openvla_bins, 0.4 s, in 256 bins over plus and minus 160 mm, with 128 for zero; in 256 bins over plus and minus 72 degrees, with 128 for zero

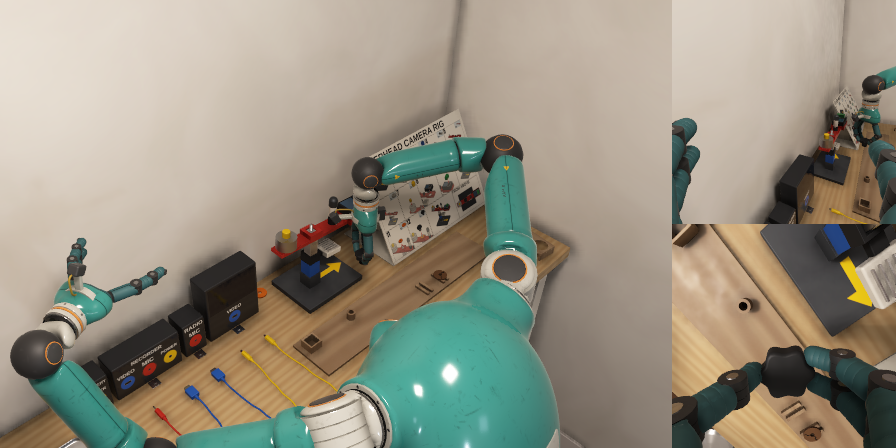R 66 70 1732, -2 78 63, -18 -62 77, 29, tips 0 -23 145, 12 23 146, -12 24 146. L -376 65 1237, 27 -54 80, 95 27 -13, 126, tips 0 75 145, 12 -74 147, -12 -74 147. Base. Camera 1297, 2 -78 -62

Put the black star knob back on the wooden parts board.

162 185 154 127 156 150 29 128 128 128 128 128 128 128 128 128 128 128 128 128 128 128 255 128 128 128 128 128 128 128 128 128 128 128 128
